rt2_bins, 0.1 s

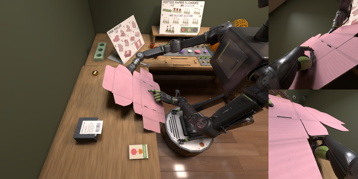R 659 -164 785, 38 35 -86, 42 76 50, 0, tips 33 78 95, 29 110 122, 5 40 64, -9 38 59, -22 37 54. L 460 -17 753, 85 -15 -50, -49 9 -87, 0, tips 33 -78 95, 29 -109 121, 6 -40 64, -10 -38 59, -22 -37 55. Base. Camera 619 548 1533, -2 -63 -77, -100 0 2

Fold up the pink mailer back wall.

0 129 129 128 129 126 128 255 128 128 128 128 128 128 128 128 128 128 128 128 128 128 128 126 129 128 130 140 129 255 128 128 128 128 128 128 128 128 128 128 128 128 128 128 128 128 128 128
